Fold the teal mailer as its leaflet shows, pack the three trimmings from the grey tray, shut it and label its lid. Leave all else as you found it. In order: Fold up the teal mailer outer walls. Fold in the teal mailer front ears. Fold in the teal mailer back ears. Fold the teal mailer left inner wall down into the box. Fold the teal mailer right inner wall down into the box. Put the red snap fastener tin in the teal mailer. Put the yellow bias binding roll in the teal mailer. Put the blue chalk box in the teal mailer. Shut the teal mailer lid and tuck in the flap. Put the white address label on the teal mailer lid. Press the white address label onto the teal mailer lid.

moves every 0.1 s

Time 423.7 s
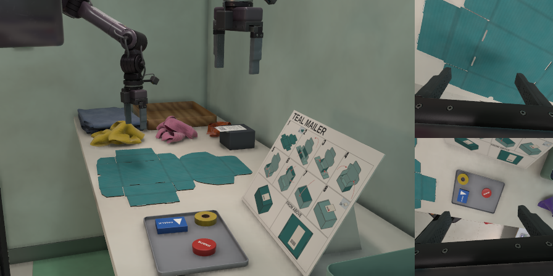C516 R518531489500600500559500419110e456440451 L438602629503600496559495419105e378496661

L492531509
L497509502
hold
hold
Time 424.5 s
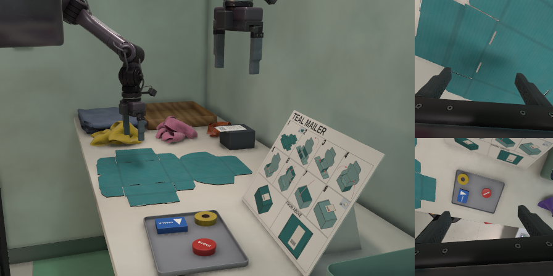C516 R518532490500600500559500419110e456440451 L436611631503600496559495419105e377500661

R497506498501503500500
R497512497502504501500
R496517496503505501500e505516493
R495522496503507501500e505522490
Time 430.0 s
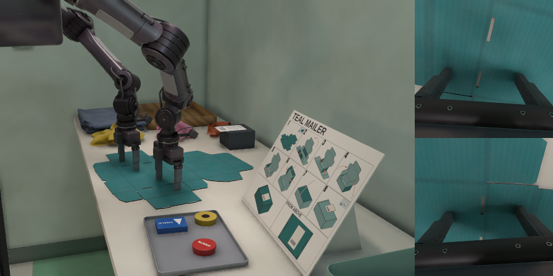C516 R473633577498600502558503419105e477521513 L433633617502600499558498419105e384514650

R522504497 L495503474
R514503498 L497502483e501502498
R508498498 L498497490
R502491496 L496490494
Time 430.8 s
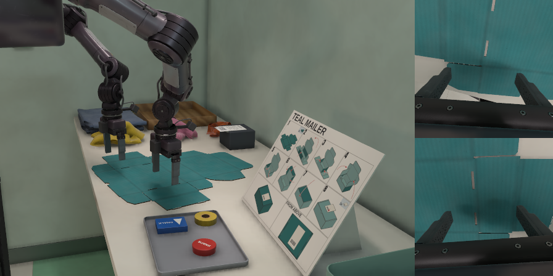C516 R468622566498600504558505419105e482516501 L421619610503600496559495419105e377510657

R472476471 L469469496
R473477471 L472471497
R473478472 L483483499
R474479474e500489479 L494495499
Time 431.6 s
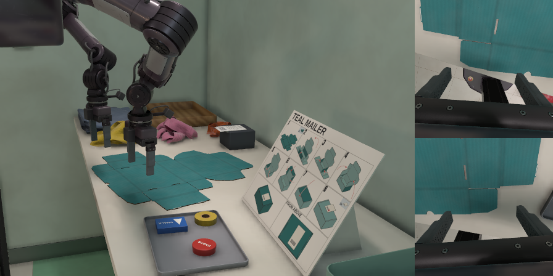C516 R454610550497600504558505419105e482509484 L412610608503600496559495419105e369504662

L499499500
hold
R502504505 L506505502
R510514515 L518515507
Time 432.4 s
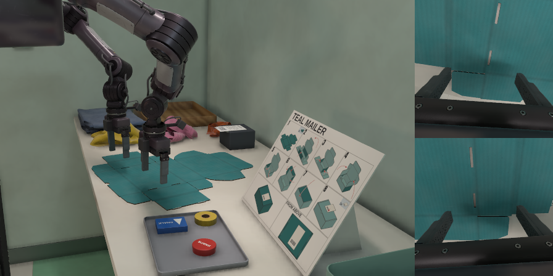C516 R463622563497600504558505419105e481515496 L427622615503600496559495419105e377508657

R516521523 L527521510e520511484
R516521523 L528521511e520511482
R512520518 L522520509e517511483
R505517508 L510517504
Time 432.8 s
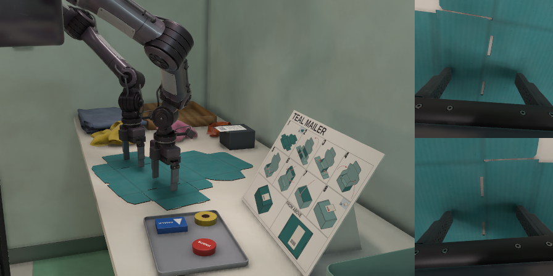C516 R469632572497600504558505419105e479520507 L438632620503600496559495419105e385513651

R501511501 L501511500
R501504499 L497504498
R503504499 L496504495
R507504499 L494504491
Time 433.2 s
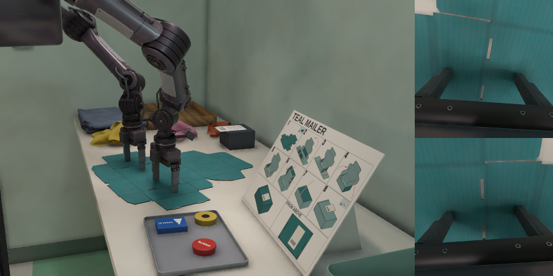C516 R469633572498600503559503419105e478521509 L438633619503600498558497419105e387514649

R511504499 L493504488
R511504499 L493504488
R508500499 L494500490
R505495499 L495495493
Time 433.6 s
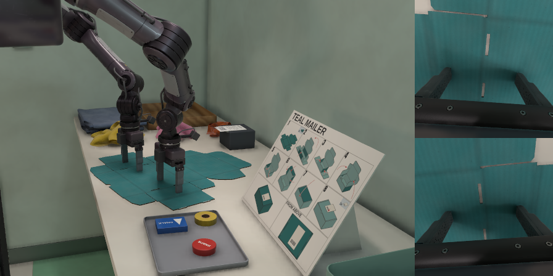C516 R473633573498600502558503419105e478520509 L436633616502600498558497419105e387515649

R497487493 L489485495
R484478483e508489478 L475473493e483485519
R477475476e507487473 L464468490e478483522
R475475474e505489473 L460468489e476484520
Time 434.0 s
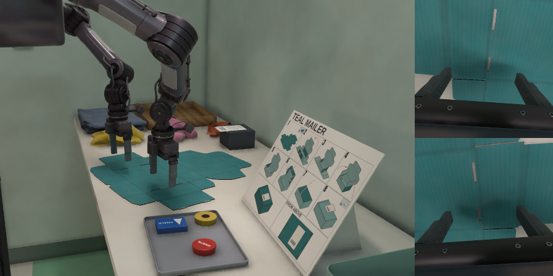C516 R467624565497600504558505419105e481516500 L425621612503600496559495419105e379510656

R477476475 L462469490e477485517
R478477476 L463469491
R478477476 L472476492
R478477475 L487489496
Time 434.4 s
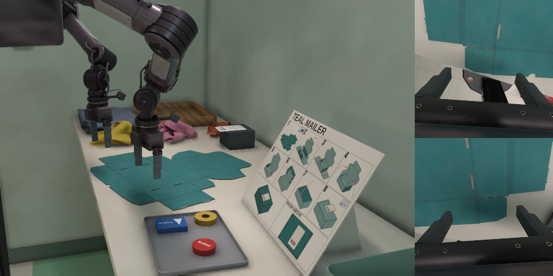C516 R457613554497600504558505419105e482512488 L412610608503600496559495419105e369504662

R483482481
R492492491
L500500500
R499500500
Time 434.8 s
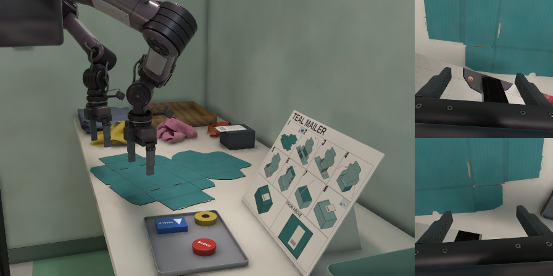C516 R454610550497600504558505419105e482510484 L412610608503600496559495419105e369504662

hold
R498509499 L498509499
R498526499 L498526499
R499537500e496514511 L499537499e507517491
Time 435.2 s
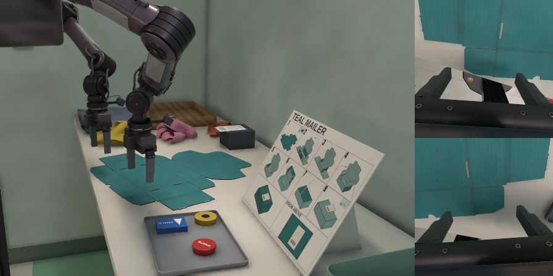C516 R454618550497600504558505419105e481512484 L411618608503600496559495419105e369506661

R499540501e495515513 L500540499e509518489
R499537501e494515512 L500537498e508518488
R498531501 L500531498e506516489
R496520503 L501520496e506512491
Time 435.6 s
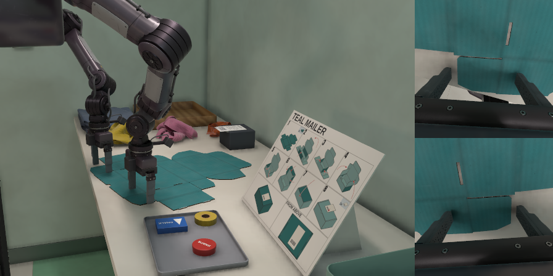C516 R454633551497600503558505419105e478519490 L412633608503600496559495419105e372514656

R493508506 L504508492e507507493
R494502507 L504502492
R494501507 L504501492
hold
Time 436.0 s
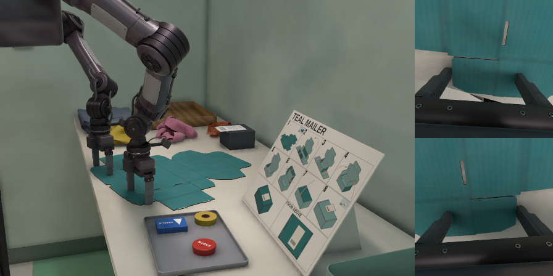C516 R453634552498600502559503419106e478520492 L413634606502600498558497419106e375516654

hold
R497496503 L502495496
R496490504 L502490496
R496484505 L503484496
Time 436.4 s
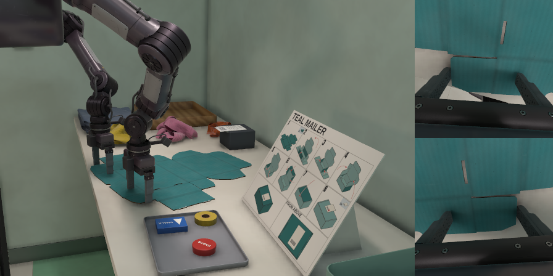C516 R452631552498600503558503419106e478520492 L413631606502600497559497419106e374516655

R495480506502500501500 L503480493498500498500
R493479508504500502500 L505479491496500497500
R493481508505500504500 L504482492494500497500
R499490499509500507500 L499490501491500494500e480488513
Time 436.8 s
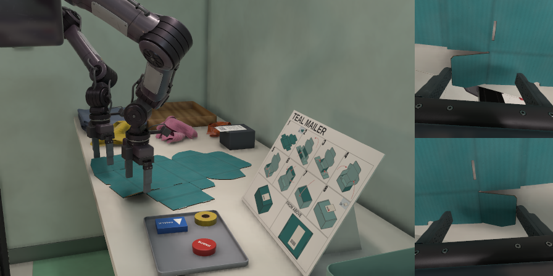C516 R451624554494600507558509419106e479517489 L414624604505600492558491419106e372512657

R506500489513500509500 L492500510487500491500e465487516
R506509489515500510500 L492508509485500490500
R502511496516500510460 L496511503485500489460
R497504503515500509460 L502504496486500490460
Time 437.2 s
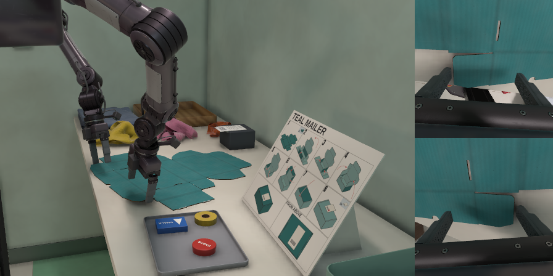C516 R453627551479594528555535424105e477513476 L412627607520594472555465424105e358509662

R494494509513500508460 L506494491487500491460
R494487509510500507500 L507487491490499492500
R491483512509500506460 L508482487491500493460
R491485511505500503460 L507486488495500497464
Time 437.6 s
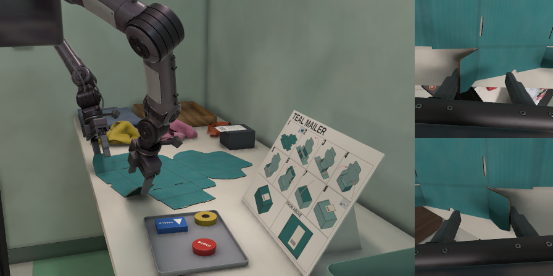C516 R451622554471587540551549429070e476511471 L415622604529587460551451430064e351508663

R492489510502500501473 L506489489
R490493513e505502509 L508493487e511501499
R488498516 L510497484e515504497
R486503520 L513503480e518510494
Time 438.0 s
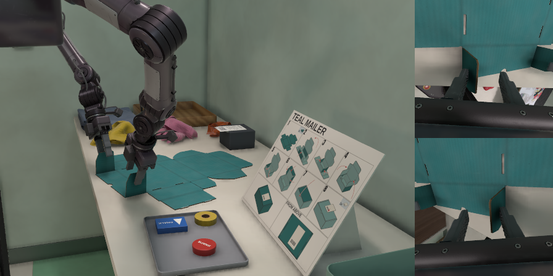C516 R446620561471587541551550430050e477512474 L419620598529587460551450430050e355509662

R484508522 L514509477e521515490
R485513520 L513514479e520517488
R488515516 L511515483e517515488
R492514509 L506513490e511511491
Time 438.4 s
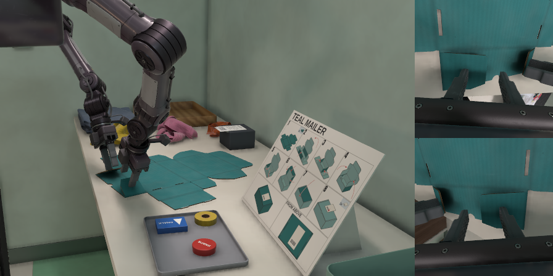C516 R441626569471587541551550430050e476518482 L425626590529587460551450430050e363515658

R495510504 L502509495
L499505498
R500499498499500500500 L498499500501500500500
R505490491494500497500 L493489508505500503500
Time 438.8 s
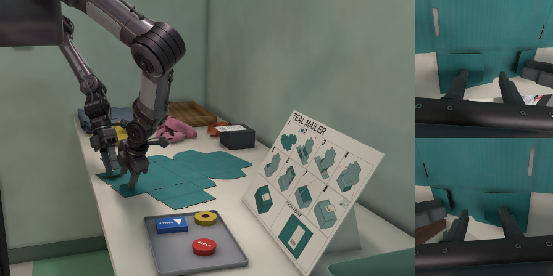C516 R440627569471588539551548429050e476520484 L425627590529588461551452429049e364517657

R512479482489500492500 L487479518510500507500
R517479475487500490500 L483479525514500509500
R517485473487500491500 L481486526514500510500e507483507
R511492482491500494500 L487492518509500506500
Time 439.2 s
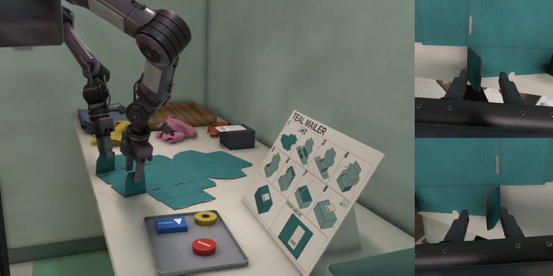C516 R448619559484596523556528422050e479514481 L418619600517596478557472422050e364510661

hold
hold
R499499500
hold
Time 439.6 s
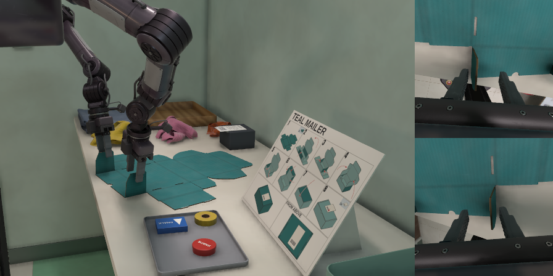C516 R448619558485597521557526422050e479513481 L418619600516596479557474422050e365509661

hold
L499500499500500501500
L499500498
hold
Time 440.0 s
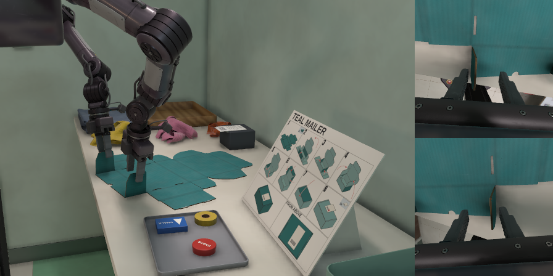C516 R448619558485597521557526422050e479513481 L418619600515597479557474422050e365509661

hold
hold
R518503508498500499540 L513503515502500501540
R538507517496500497540 L529507530504500502540
R546508521495500497540e508502532 L536508536505500503540e526497493
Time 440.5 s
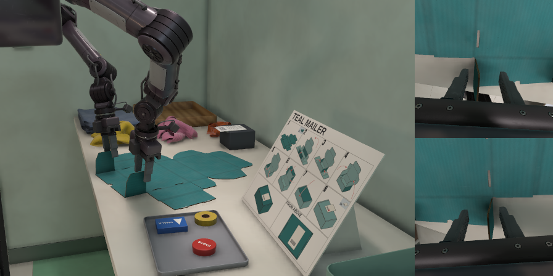C516 R456621562487597518557523421050e480514486 L423621606514597482557477421050e369509660

R546508521495500497540e507501534 L536508535505500503540e529497491
R544507520495500497540e505501534 L535507535505500503540e528499489
R543507519495500496531e503502536 L533506534504500503528e528501486
R542507518496500496500e501501538 L532506534505500503500e529502483
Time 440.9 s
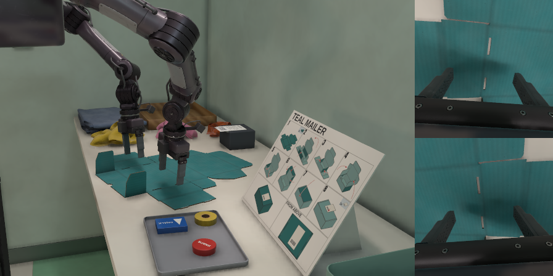C516 R476625572492599511558514420103e482515501 L439625623508599488558485420105e381508656

R543506519496500497500 L533507534505500503500e531503479
R544507520495500497500 L534507534505501503500e534505474
R541508519495500496500 L532509532505501503500e534508468
R524514512 L520514519
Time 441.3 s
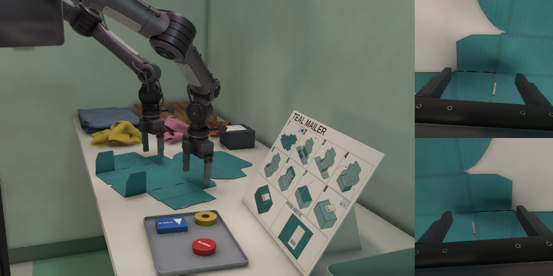C516 R495629581496600504559506419105e479515520 L454628638503600495558494419104e395510646

R506518504 L506518504
R495512502 L501512494
R493502505 L503502491
R494497505 L502496493
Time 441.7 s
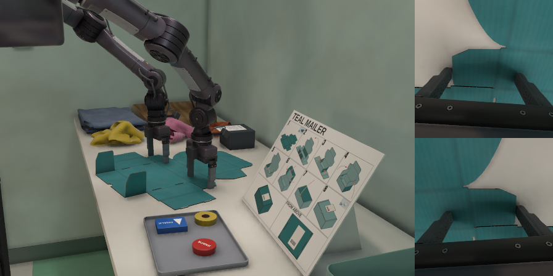C516 R496633584498600503559504419106e476518526 L457633638503600496558496419105e399514639

R496491503 L501491496
R496484505 L503485495
R494481506502500501500 L503481493
R492479508503500502500 L504479490497500497500
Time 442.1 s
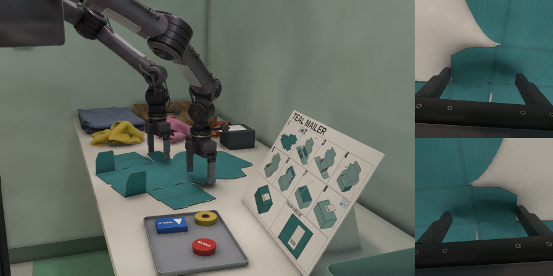C516 R496628584498600503558504419106e478516524 L457628637502600497558496419105e398511642

R492481507505500504500 L504481491495500496500
R498490498510500506500 L498490500491500494500
R505501489513500509500 L492500510487500491500
R506509488514500510500 L491509510485500490500e477506514
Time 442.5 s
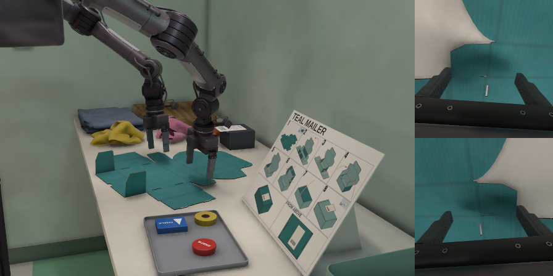C516 R496624584489598515558518420105e481515515 L457624638511598485557482420104e390509650

R502511495515500510460 L496512504484500490460
R496504504515500510460 L501504495485500490460
R493493509514500509460 L505493490487500490460
R493486508511500506500 L505486490490500493500
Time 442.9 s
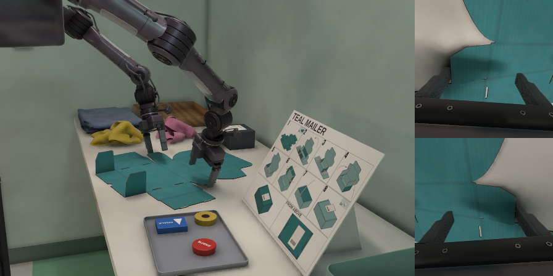C516 R497626583475591534553542426093e480518509 L456626638525591466553458427105e382512653

R489483512508500505460 L507483487492500495500
R491487509504500503472 L506486488496500497460
R492489509 L506489490499500499472
R490493512e502497508 L508493486
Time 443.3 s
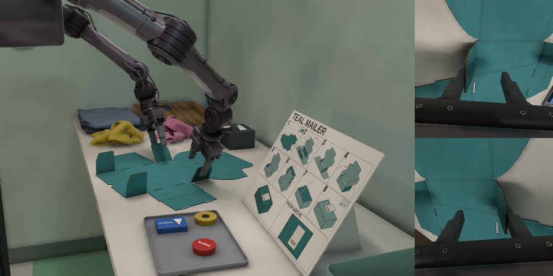C516 R493621588471587541551550430063e481517506 L460620634529587459551450430050e380511654

R489497515 L510497483
R486502519 L512503479
R483507522 L514508477
R484513520 L512513478
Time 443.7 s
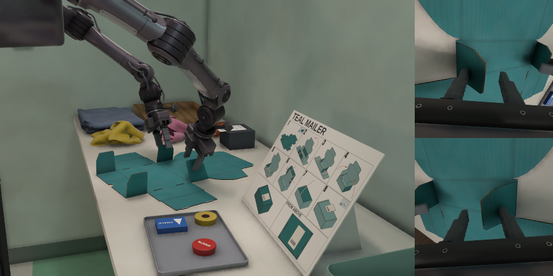C516 R487622596471587541551550430051e479518512 L466622625529587459551450430050e385514650

R487515516 L510515483
R492513509 L505513490
R496509504 L502509495
R498505500 L500504498
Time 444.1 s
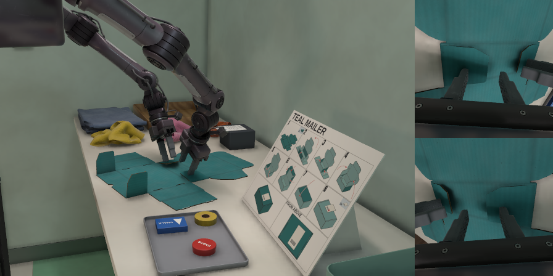C516 R484627601471587540551550430051e476522519 L469627621529587459551450430050e390518644

R499500498499500499500 L498499500501500500500
R504490491494500496500 L493489508505500503500e502487508
R511479482489500493500 L487479518510500507500
R516478474487500491500 L482478525514500509500
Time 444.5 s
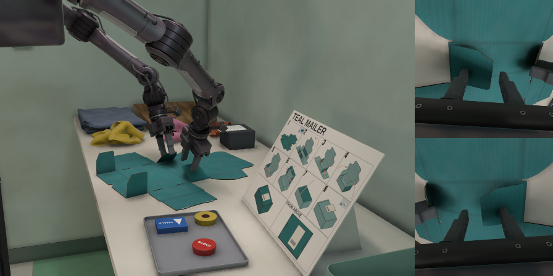C516 R487623597476591533553541426051e479518516 L467623625524591466553458426050e390512648

R516484471487500491500 L480484525514500510500
R511491481492500494500 L487491517509500506500
R504497494497500498500 L495497506503500502500
hold
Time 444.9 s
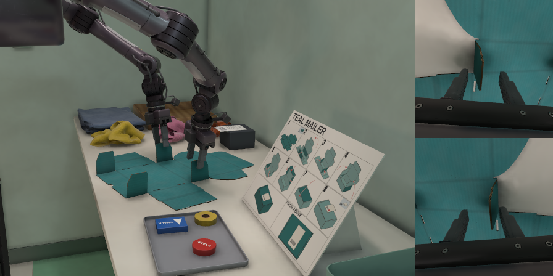C516 R492619590485597521556526422051e481514514 L461619632516597479556474422050e389507651

hold
hold
hold
R498498499
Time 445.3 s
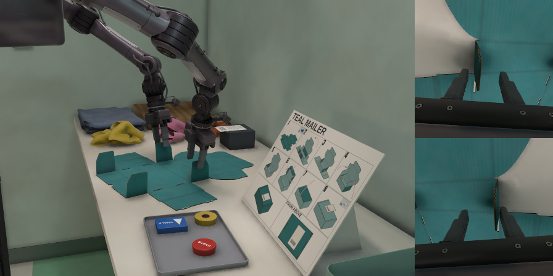C516 R492619590485597521557526422051e481514514 L461619632515597479556474422050e389507651

L498499499
R498499500 L498499499
hold
hold
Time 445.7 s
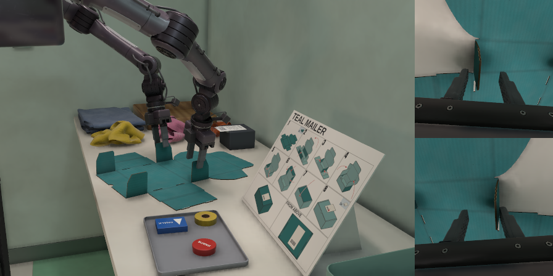C516 R491619590485597521556526422051e481514514 L461619632515596479556474422050e389507651

hold
R483501485498500498540e502499489 L482500487502500502540
R469502470495500497540e503499475 L464502478505500503540
R475505457494500496540e502500471 L454506489506500503540
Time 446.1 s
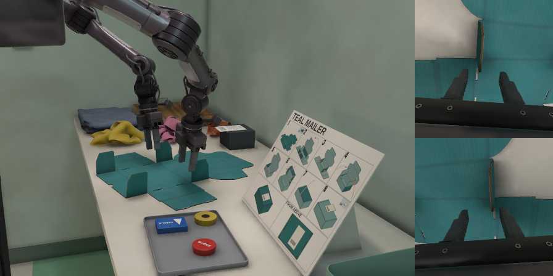C516 R484620582488598517557521421051e482514508 L451620626512598483557479421050e386507653

R490509451494500496540e500499471 L452509508506500504540
R502512450494500496540e500497475 L455511521506500504540
R509513451494500496533e500496478 L457513526506500504540
R510513450494500496500 L457513528505500504527e482496509
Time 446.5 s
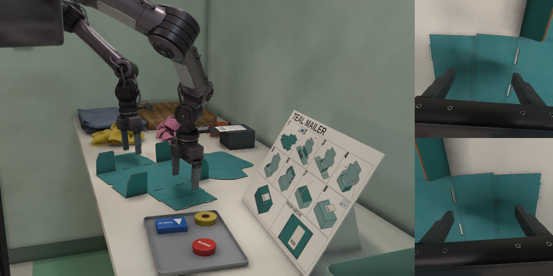C516 R486626559495600508558509419105e483512495 L431626635506600492558490419100e375507659

R508513453495500497500 L460513526505500504500
R504517472497500498500 L476517515
R499520492 L492520502
R496513505 L503513494
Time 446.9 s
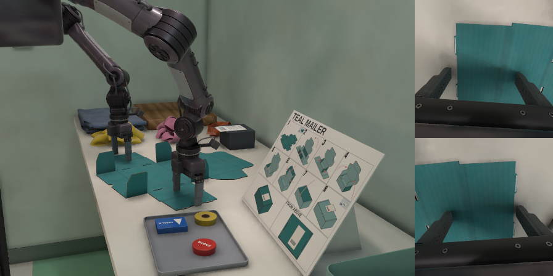C516 R488633550497600504558505419105e481514491 L423633639503600496558495419105e371508659

R495503508 L505503492
R495496508 L505496493
R496490505500500500500 L503490496500500500500
R496486505496500497500 L504485494504500502500
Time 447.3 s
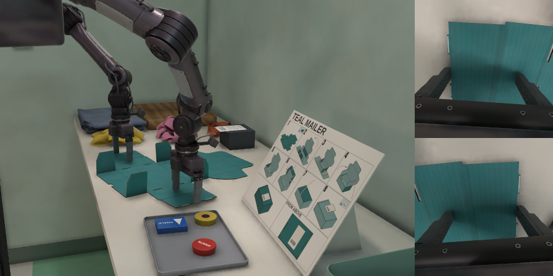C516 R487631551499600501558502419105e482514492 L424631638501600498559498419106e372509659

R494485507492500495500 L504484492508500505500
R492485510489500493500 L506486489511500508500e532499486
R491487513487500491500 L508488488513501509500e540502478
R491490514487499491500 L509490486514501509500
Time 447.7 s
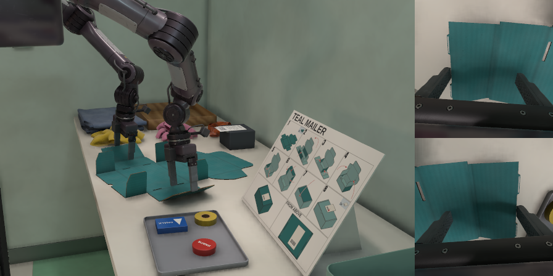C516 R485626553512598482557478420106e482515502 L426626636487598517557521421106e384508654

R491492515488499491500 L510492486513500508500
R492495511493500494500 L507496489507500505500
L504499493
hold
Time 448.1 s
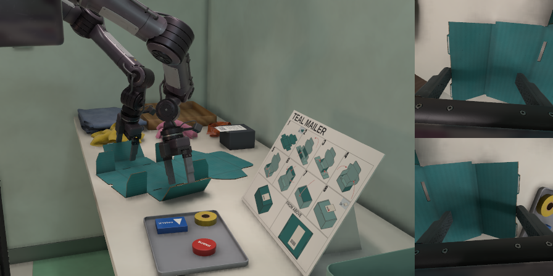C516 R484624556520594472554466423106e479517514 L427624633479594527555534424106e395511645

hold
R500491499507499505500 L499490501493501494500
R502481494512497509494 L498481504488500491500
R498484490510486507500e512480461 L504484498490500491500
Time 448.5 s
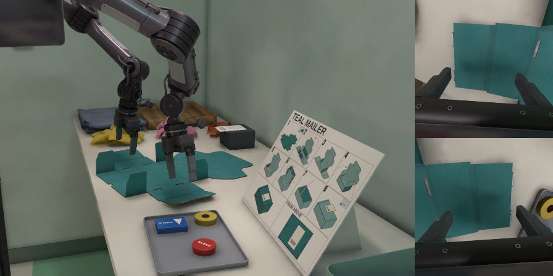C516 R485619554513598483560478423105e482514505 L427619634488598518557522421105e388507652

R490493490506473504500 L513493486494501491500
R486498489504467503500 L518498481497501492500
R487499490503466502500 L520499481497500493500e506500496
R486500491503466502500 L521499481497500493500
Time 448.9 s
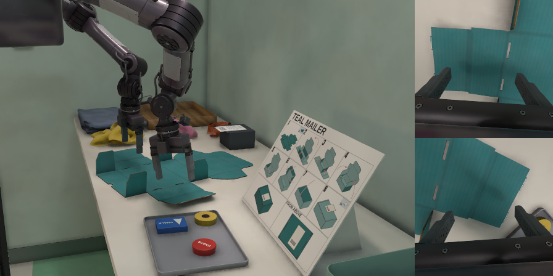C516 R479619550515599495591485461100e485508494 L436618626500599513558510420105e386506654

R484500493503466502500 L520500482497501492500
R480501495503466502500e501491488 L518503482497501493500
R477503496503466502500e502491492 L516507483497500494500
R474504498503465502500 L513513485498500495500
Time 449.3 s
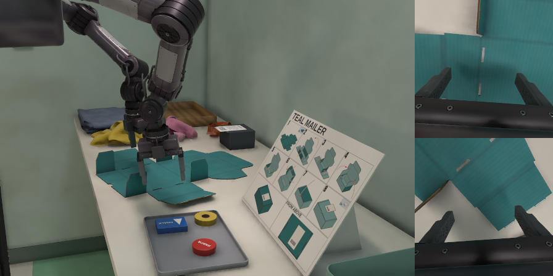C516 R470620548511599507599489511100e485504487 L445621619509599509559502419105e388508651

R472505500503465502500 L510517488499500497500
R470506501503466502500 L507520490
R469506503503469501500e501501507 L504523493500500499500e509512485
R471505517502480501500e502507521 L501525496e507512485
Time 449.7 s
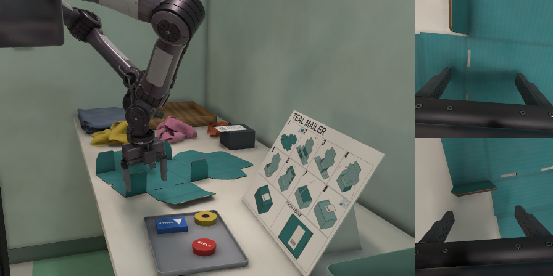C516 R457623548503599514583490555100e486504487 L448631615511599508558500419105e392514645

R475504529e500514531 L500523499
R484502522e499511523 L499515501
hold
R501501501
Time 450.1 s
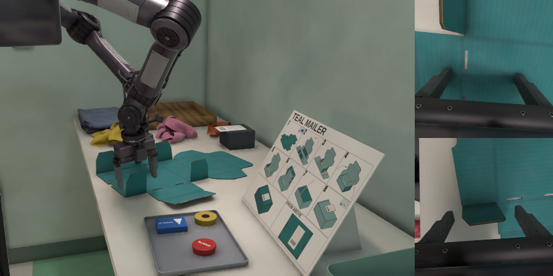C516 R451623555502599514581490557100e485507496 L448633615512599508558500419105e393516642

hold
hold
hold
R501499501
R502499502
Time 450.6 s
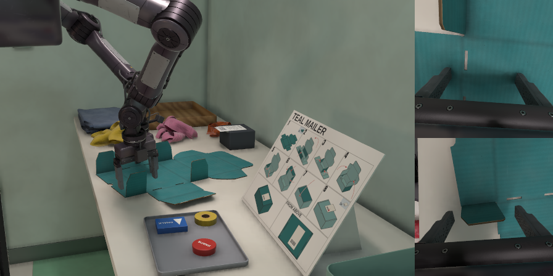C516 R452624556502599515581490557100e485508496 L448633615511599508558500419105e393516643

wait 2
R500500500
hold
R503499502
R509496507 L498511502
